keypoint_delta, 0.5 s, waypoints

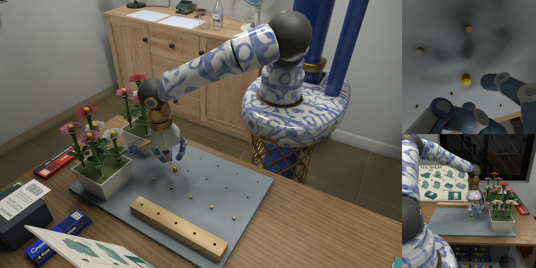R -94 586 652, 9 98 15, -9 -14 99, 36, tips 0 29 102, 21 12 147, -22 13 148. Base. Camera 1426, 0 60 80, 100 1 0

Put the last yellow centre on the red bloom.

R500500500502503479498497521t500437544i514509500m487508499
